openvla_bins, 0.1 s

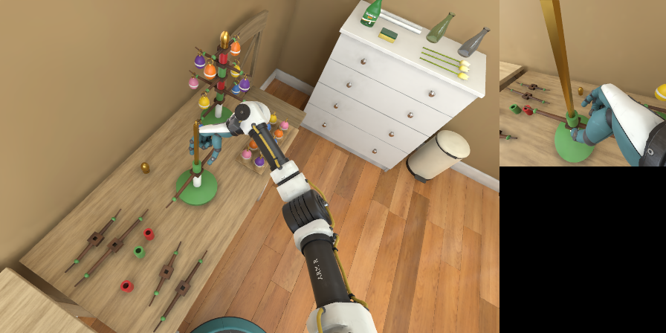R -155 -33 841, -40 83 39, -87 -48 14, 33, tips 15 14 124, 15 80 126, 6 43 74, -10 40 66, -22 39 58. Base. Camera 904, 16 -51 -84

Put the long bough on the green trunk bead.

140 129 127 127 127 122 86 128 128 128 128 128 128 128 128 128 128 128 128 128 128 129 128 128 128
